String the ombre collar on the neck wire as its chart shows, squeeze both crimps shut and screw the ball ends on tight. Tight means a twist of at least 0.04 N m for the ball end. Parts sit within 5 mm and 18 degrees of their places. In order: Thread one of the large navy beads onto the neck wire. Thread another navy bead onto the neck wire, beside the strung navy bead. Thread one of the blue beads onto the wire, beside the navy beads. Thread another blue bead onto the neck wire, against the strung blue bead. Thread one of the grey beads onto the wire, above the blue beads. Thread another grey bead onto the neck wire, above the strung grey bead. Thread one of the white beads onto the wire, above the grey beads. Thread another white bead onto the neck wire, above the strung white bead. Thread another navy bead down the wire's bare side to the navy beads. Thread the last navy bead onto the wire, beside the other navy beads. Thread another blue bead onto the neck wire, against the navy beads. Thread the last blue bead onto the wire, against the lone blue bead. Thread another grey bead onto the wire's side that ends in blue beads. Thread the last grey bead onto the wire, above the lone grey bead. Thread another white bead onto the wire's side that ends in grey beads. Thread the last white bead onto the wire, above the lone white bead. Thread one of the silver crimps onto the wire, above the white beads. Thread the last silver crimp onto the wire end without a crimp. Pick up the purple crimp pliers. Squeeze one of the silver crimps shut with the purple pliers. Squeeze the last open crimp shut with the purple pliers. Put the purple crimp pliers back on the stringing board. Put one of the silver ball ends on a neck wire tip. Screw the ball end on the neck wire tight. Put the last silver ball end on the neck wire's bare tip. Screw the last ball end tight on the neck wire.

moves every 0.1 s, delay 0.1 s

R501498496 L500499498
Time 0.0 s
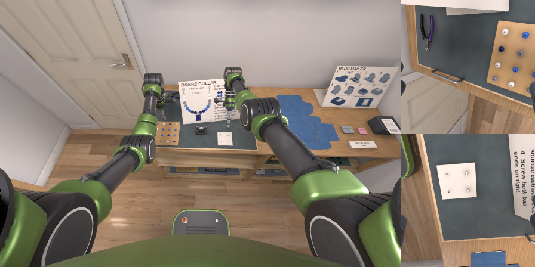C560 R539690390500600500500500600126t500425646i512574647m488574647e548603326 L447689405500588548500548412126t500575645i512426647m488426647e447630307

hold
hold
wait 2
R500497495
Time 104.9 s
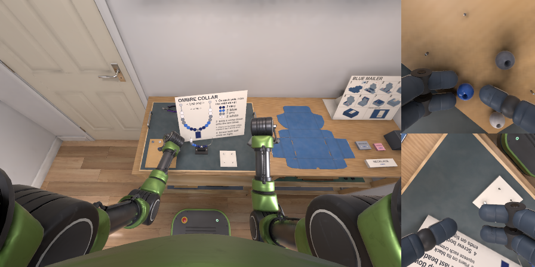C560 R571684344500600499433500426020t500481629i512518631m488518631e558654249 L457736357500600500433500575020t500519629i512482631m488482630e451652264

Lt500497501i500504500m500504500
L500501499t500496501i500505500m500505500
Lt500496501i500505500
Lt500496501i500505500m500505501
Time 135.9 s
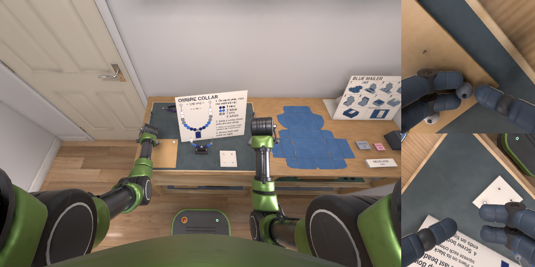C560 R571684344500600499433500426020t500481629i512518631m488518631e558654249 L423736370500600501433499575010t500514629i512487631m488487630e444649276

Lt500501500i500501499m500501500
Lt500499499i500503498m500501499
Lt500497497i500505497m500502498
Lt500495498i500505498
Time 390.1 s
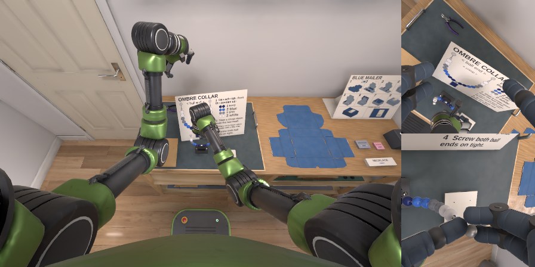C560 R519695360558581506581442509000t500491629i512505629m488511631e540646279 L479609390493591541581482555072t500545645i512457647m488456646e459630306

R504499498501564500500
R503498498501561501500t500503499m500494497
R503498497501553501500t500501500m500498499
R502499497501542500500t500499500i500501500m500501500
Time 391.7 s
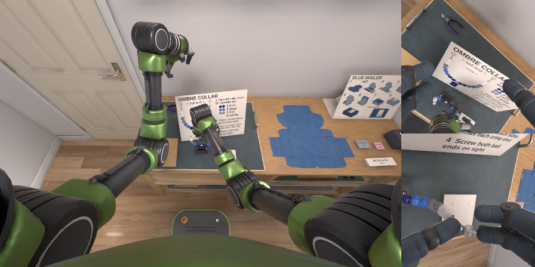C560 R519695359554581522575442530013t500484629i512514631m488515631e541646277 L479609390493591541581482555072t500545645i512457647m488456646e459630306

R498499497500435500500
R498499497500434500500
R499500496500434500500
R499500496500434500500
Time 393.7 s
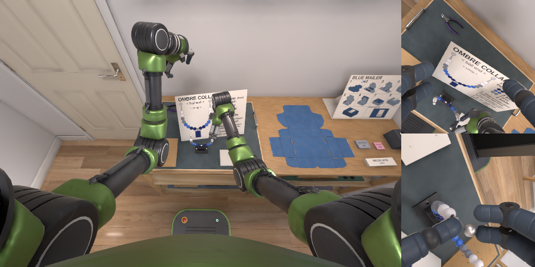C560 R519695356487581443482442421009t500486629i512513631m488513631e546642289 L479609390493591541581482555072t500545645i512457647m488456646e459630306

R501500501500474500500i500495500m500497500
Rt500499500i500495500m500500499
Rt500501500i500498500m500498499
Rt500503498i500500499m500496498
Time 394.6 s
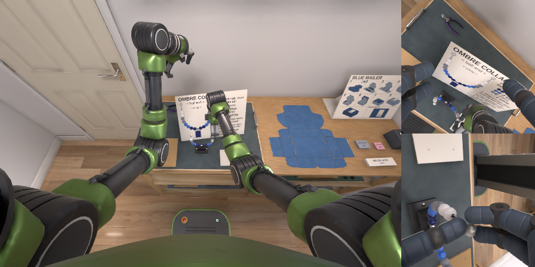C560 R519695357502581442502442419001t500490629i512505629m488511631e543640291 L479609390493591541581482555072t500545645i512457647m488456646e459630306

R501499496500553500500
R500499495500560500500
R499499496500563500500
R498499496500565500500
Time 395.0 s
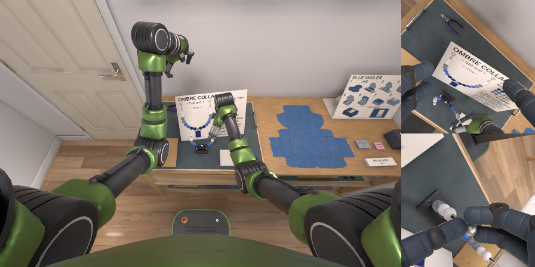C560 R518695356468581451455442432001t500490629i512505629m488511631e548644286 L479609390493591541581482555072t500545645i512457647m488456646e459630306

R497499497500565500500
R497499497500566500500
R497499498499566500500
R497499499499565500500
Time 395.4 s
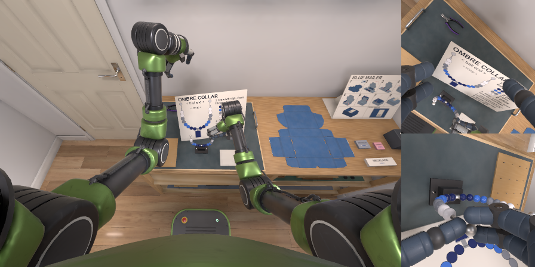C560 R517695356443581491420442486001t500490629i512505629m488511631e551649274 L478609390493591541581482555072t500545645i512457647m488456646e459630306

R497499500500565500500
R497500500500565500500
R497500501500566500500
R498499502500566500500
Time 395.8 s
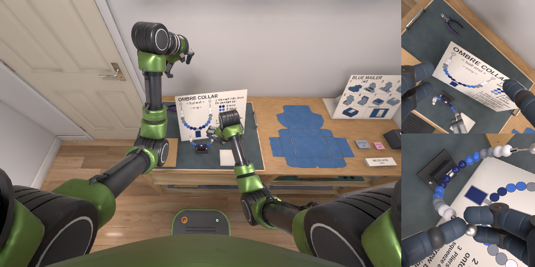C560 R516695357454581536435442549001t500490629i512505629m488511631e552652263 L478609390493591541581482555072t500545645i512457647m488456646e459630306

R498499502500566500500
R499500502500566501500
R499500502500566501500
R500499502500566500500
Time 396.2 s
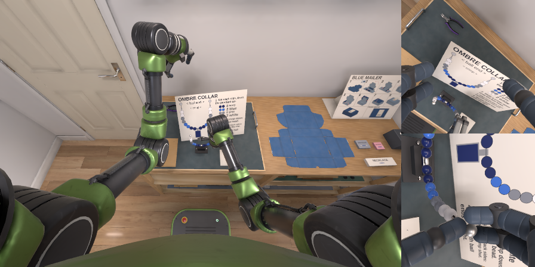C560 R516695359495581558493442581001t500490629i512505629m488511631e550652262 L478609390493591541581482555072t500545645i512457647m488456646e459630306

R501499502500566500500
R502499502500566500500
R502499502500565501500
R503499501500565501500
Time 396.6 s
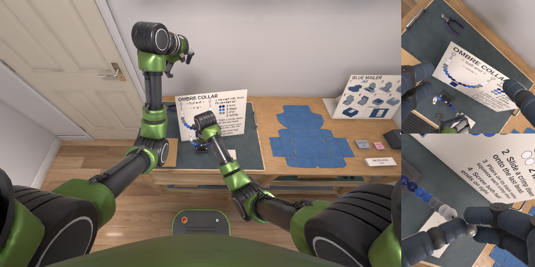C560 R517695360540581543555442560001t500490629i512505629m488511631e544650270 L479609390493591541581482555072t500545645i512457647m488456646e459630306

R503499500500566500500
R504499499500566500500
R504499499501565500500
R504499499501564500500
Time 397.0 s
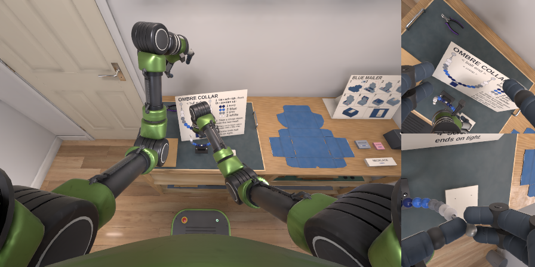C560 R519695359558581499581442500001t500490629i512505629m488511631e539644282 L479609390493591541581482555072t500545645i512457647m488456646e459630306

R503499498501561500500t500503499
R503498498501553500500t500501500m500498499
R502499497501542501500t500499500i500501500m500501500
R502498498500526501500t500498499i500502500m500502500
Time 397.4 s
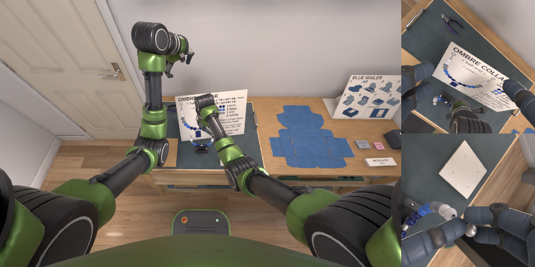C560 R520695358542581460558441444001t500490629i512505629m488511631e539640290 L479609390493591541581482555072t500545645i512457647m488456646e459630306

R501499497500510500500t500497499i500504500m500503499
R500499498500490500500t500496499i500505500m500504499
R499499499500473500500t500497500m500503500
R498499500500458500500i500505501m500501500
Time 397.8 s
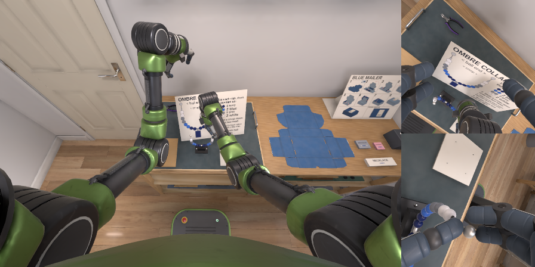C560 R520695358534581453548442434008t500486629i512508629m488514631e540640291 L478609390493591541581482555072t500545645i512457647m488456646e459630306

R497499500500447500500
R497500499500440500500t500500501i500503502m500499500
R497500499500436500500i500502501
R497499499500435500500
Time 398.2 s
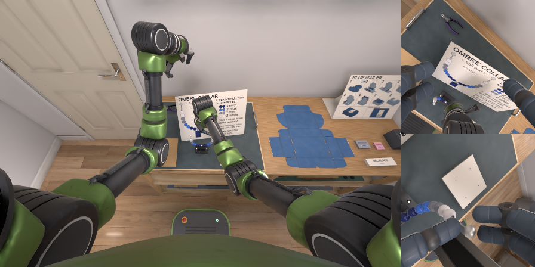C560 R520695358555581481577442473012t500485629i512513630m488515631e539642285 L479609390493591541581482555072t500545645i512457647m488456646e459630306

R497499499500435500500
R497500498500435500500
R498500497500434500500
R498500497500434500500
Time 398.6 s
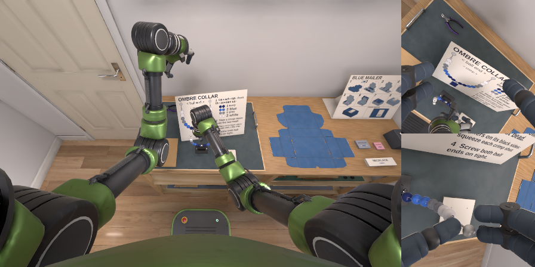C560 R518695360551581527572442538012t500485629i512514630m488515631e542648274 L479609390493591541581482555072t500545645i512457647m488456646e459630306

R499499497500435500500
R499499496500435500500
R499500496500434500500
R499500495500434499500
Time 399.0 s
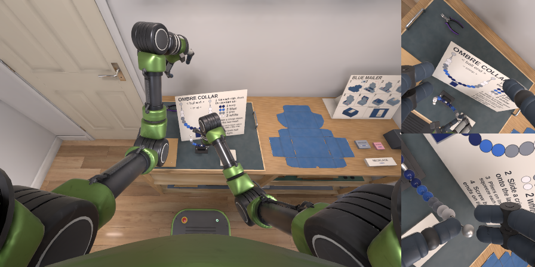C560 R517695360515581556521442578012t500485629i512514630m488515631e548652264 L479609390493591541581482555072t500545645i512457647m488456646e459630306

R500500496500434499500
R501499496500435500500
R502500496500434500500
R503499496500434500500
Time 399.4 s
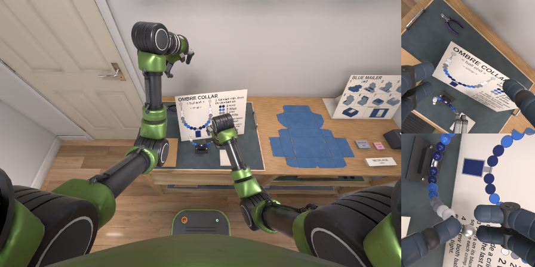C560 R516695359469581549456442569012t500485629i512514630m488515631e552652262 L478609390493591541581482555072t500545645i512457647m488456646e459630306

R503499497500434499500
R503499498500434499500
R503499498500434499500
R503499499500434500500
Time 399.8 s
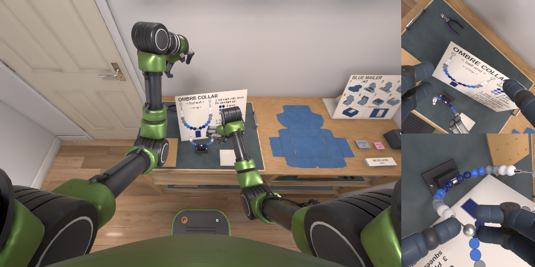C560 R516695357443581510420442514012t500485629i512514630m488515631e552651270 L478609390493591541581482555072t500545645i512457647m488456646e459630306

R503499499500435500500
R503499500501435500500
R503499501501435500500
R502499501501436500500
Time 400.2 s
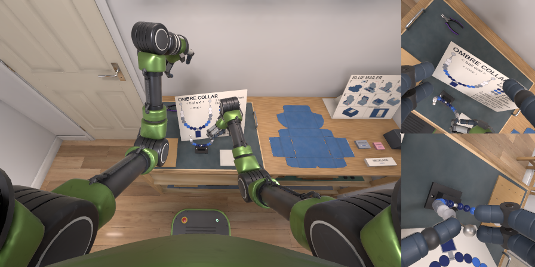C560 R517695356454581464435441451012t500485629i512514630m488515631e549646282 L478609390493591541581482555072t500545645i512457647m488456646e459630306

R501499502501439500500t500504500i500496500m500495500
R501499502501447500500t500505500i500495500
R500500502501458500500t500505500m500495500
R501500501500474500500t500500499i500495500m500499499
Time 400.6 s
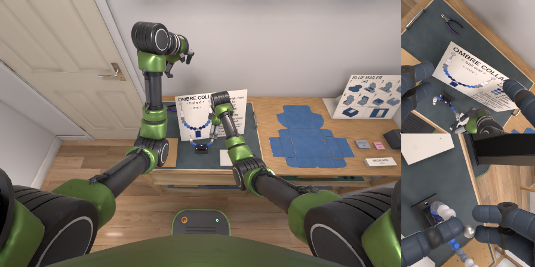C560 R519695356491581442488442420007t500488630i512511630m488512631e545641290 L479609390493591541581482555072t500545645i512457647m488456646e459630306

Rt500499499i500495500m500500499
R501499499i500495500
Rt500502499i500500499m500498499
Rt500504499i500501499m500496499
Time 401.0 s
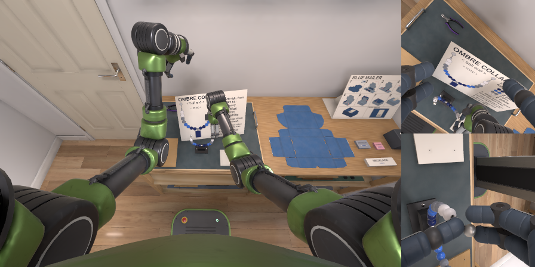C560 R519695357504581442506442419004t500487629i512505630m488512631e543640292 L479609390493591541581482555072t500545645i512457647m488456646e459630306

R500499499501502500500m500497499
R500499498501513500500
R501499497500527500500
R501499496500542500500m500497498
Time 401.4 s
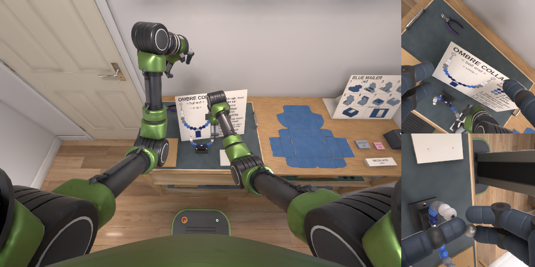C560 R519695357499582442499442418003t500489629i512507630m488511631e544640291 L479609390493591541581482555072t500545645i512457647m488456646e459630306

R501499496500552500500
R500499496500560500500
R499499496500563500500
R498499496500565500500
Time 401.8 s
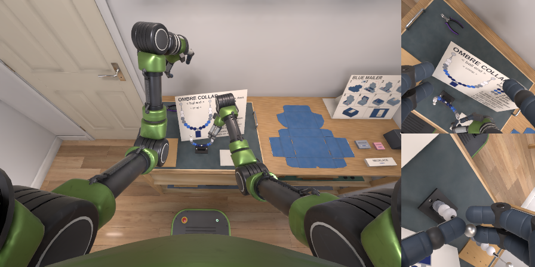C560 R518695356463582455449442436003t500489629i512507630m488511631e548644286 L478609390493591541581482555072t500545645i512457647m488456646e459630306

R497499497500565500500
R497499498500566500500
R497500498499566500500
R497500499499566500500t500502499
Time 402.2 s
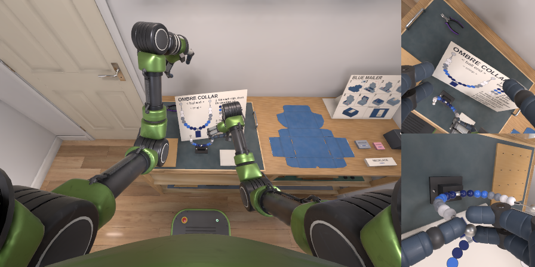C560 R517695356442582497419442494003t500489629i512507630m488511631e551649274 L478609390493591541581482555072t500545645i512457647m488456646e459630306

R497500500500565500500
R497499501500565500500
R497499501500566500500
R498499501500566501500
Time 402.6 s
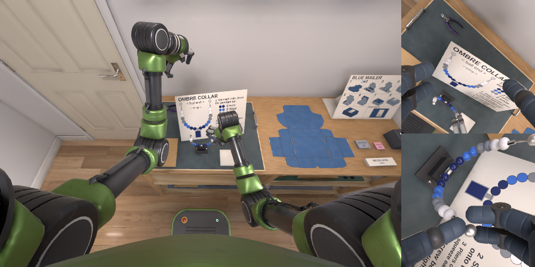C560 R516695358458582540441442556003t500489629i512507630m488511631e552652264 L478609390493591541581482555072t500545645i512457647m488456646e459630306

R499499502500566500500t500503498i500499499m500496498
R499500502500566500500t500504498m500495498
R500500502500566500500
R500499502500566501500t500504498i500499500
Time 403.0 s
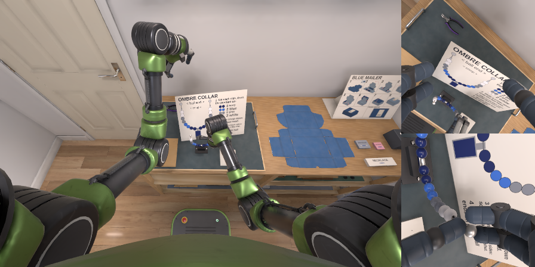C560 R516695359502581558501442581002t500490629i512506629m488511631e550652262 L478609390493591541581482555072t500545645i512457647m488456646e459630306

R501499502500566501500m500494497
R502499502500566500500t500504498i500499500
R502499501500565500500
R503499501500565500500
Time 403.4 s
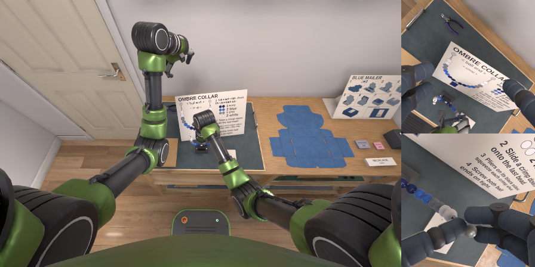C560 R518695360544581538561442554001t500490629i512505629m488511631e544650270 L479609390493591541581482555072t500545645i512457647m488456646e459630306

R503499500501566500500
R504499499501566500500
R504499499501565500500
R503499498500564501500
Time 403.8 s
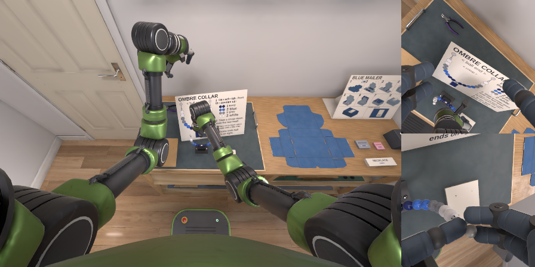C560 R519696359558581494581441492001t500490629i512505629m488511631e539644282 L479609390493591541581482555072t500545645i512457647m488456646e459630306

R503498498500561501500t500503499m500495498
R503498498501553500500t500501499m500498499
R502499498501542500500t500499500i500501500m500501500
R501499497501526500500t500498500i500502500m500502500
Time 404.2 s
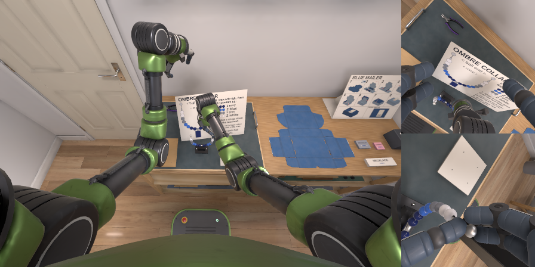C560 R520695358539581457555442440002t500490629i512505629m488512631e539640290 L479609390493591541581482555072t500545645i512457647m488456646e459630306

R501499497500509500500t500497500i500504500m500503500
R500499498500490500500t500496499i500504500m500503499
R500499499500474500500i500504500
R498499500500458500500t500498500i500505501m500500499
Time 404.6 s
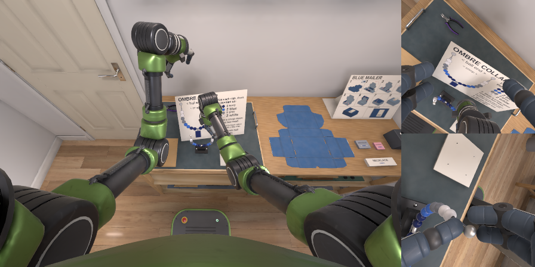C560 R520695358536581454550442436009t500486629i512509629m488515631e540640291 L479609390493591541581482555072t500545645i512457647m488456646e459630306

R497499500500447500500t500499501i500505502
R497499500500440500500m500499500
R497500499500437500500
R497499499500435500500
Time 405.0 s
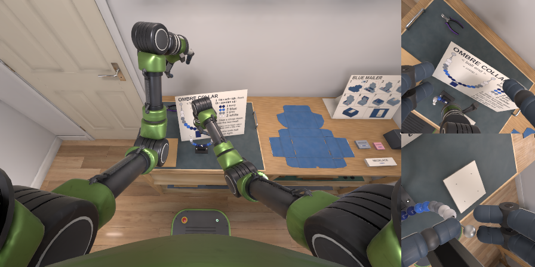C560 R520695359557581486579442481013t500484629i512514630m488515630e539642285 L479609390493591541581482555072t500545645i512457647m488456646e459630306

R497500498500434500500
R497500498500434500500
R498500497500434500500
R498499497500435500500
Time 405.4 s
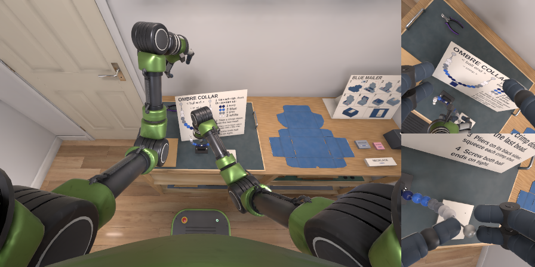C560 R518695360548581533568442545013t500484629i512514631m488515631e542648274 L479609390493591541581482555072t500545645i512457647m488456646e459630306

R499499497500435500500
R499500496500435500500
R499500496500434499500
R499500496500434499500
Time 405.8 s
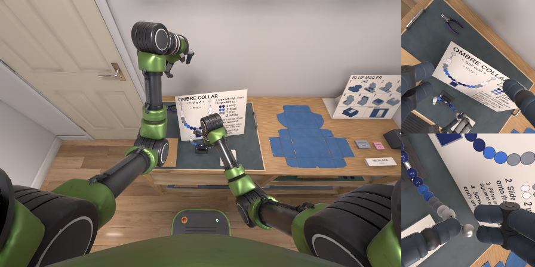C560 R517695359509581557513442580013t500484629i512514631m488515631e548652264 L479609390493591541581482555072t500545645i512457647m488456646e459630306

R500499496500434499500
R501499496500434500500
R502500496500434500500
R503500496500435500500
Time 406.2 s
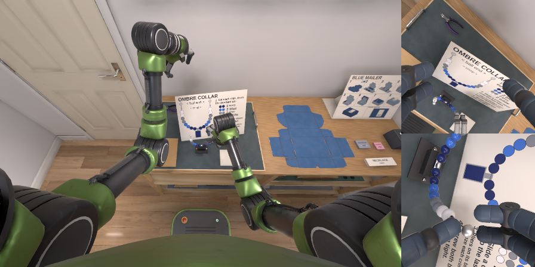C560 R516695358464581546449442564013t500484629i512514631m488515631e552652262 L478609390493591541581482555072t500545645i512457647m488456646e459630306

R503499497500435499500
R503499497500434499500
R503499498500434499500
R503499499500434500500
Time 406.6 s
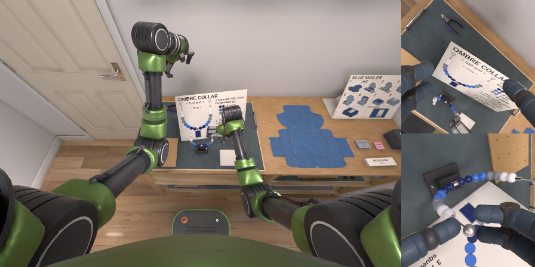C560 R516695357442581504419442506013t500484629i512514631m488515631e552651270 L478609390493591541581482555072t500545645i512457647m488456646e459630306

R503499500500434500500
R503499500501434500500
R503499500501435500500
R502499501501436500500
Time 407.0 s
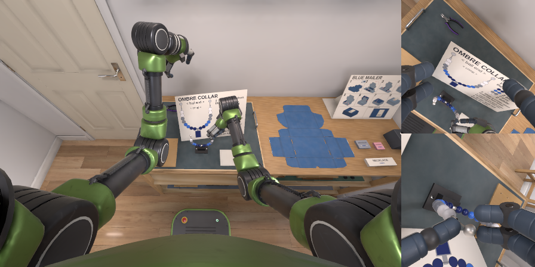C560 R518695356458581460441441444013t500484629i512514631m488515631e549646282 L478609390493591541581482555072t500545645i512457647m488456646e459630306

R501499502501439500500t500504500i500496500m500496500
R501499502501447500500t500505500i500495500m500495500
R500499502501458500500t500505500i500495500m500495500
R501499501500474500500i500495500m500498500
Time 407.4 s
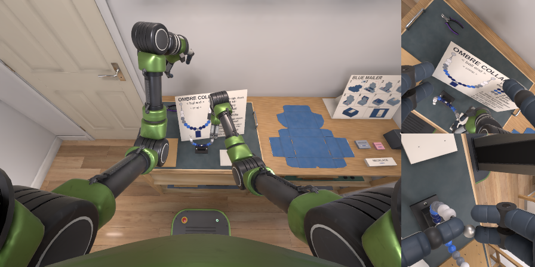C560 R519695356495581442493442419006t500488629i512510631m488512631e545641290 L479609390493591541581482555072t500545645i512457647m488456646e459630306

Rt500499500i500495500m500500499
Rt500501499i500500499m500499499
R501500499501500500500t500503498i500500499m500497498
Rt500506497i500499498m500495498
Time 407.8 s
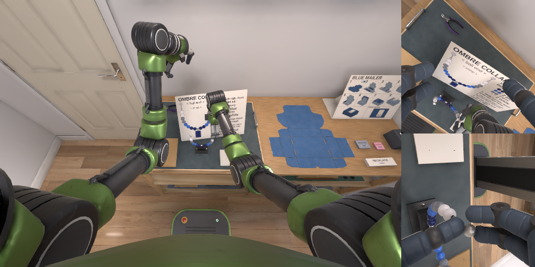C560 R519695357504581442507442419004t500488630i512507630m488512631e543640292 L479609390493591541581482555072t500545645i512457647m488456646e459630306

Rt500506497i500498499
R500499499500503500500i500498499m500495498
R500499498500513500500m500494497
R500499497500526500500
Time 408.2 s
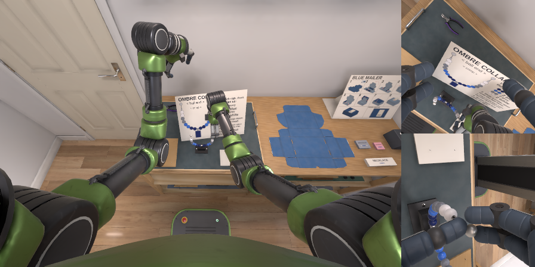C560 R519696357503581442505442419001t500490629i512505629m488512631e543640291 L479609390493591541581482555072t500545645i512457647m488456646e459630306

R501499496500542500500i500499500
R500499496500553500500
R500499495500560500500
R499499496500563500500
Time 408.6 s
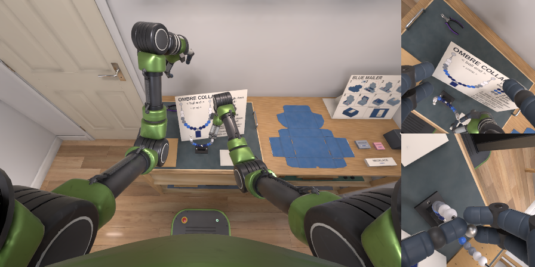C560 R518695356473582449462442428001t500490629i512505629m488512631e547642288 L479609390493591541581482555072t500545645i512457647m488456646e459630306

R498499496500565500500
R497499497500565500500
R497499498500566500500
R497499499499566500500
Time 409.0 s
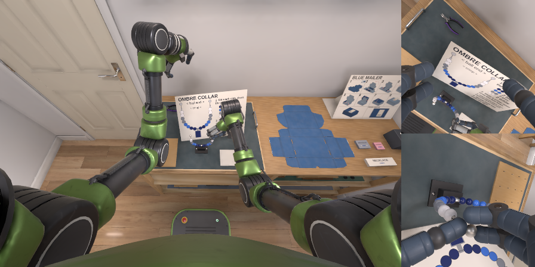C560 R517695356444582485422442478000t500490629i512504629m488512631e551648277 L478609390493591541581482555072t500545645i512457647m488456646e459630306

R497499499499566500500
R497500500500565500500
R497500500500565500500
R498499501500565500500
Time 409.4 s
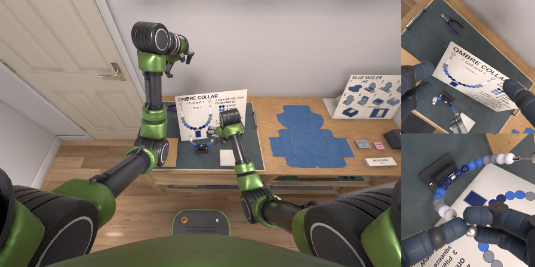C560 R516695357451582531430442543000t500491629i512504629m488512631e552652266 L478609390493591541581482555072t500545645i512457647m488456646e459630306

R498499501500566501500
R499499502500566500500
R499500502500566500500
R500499502500566500500
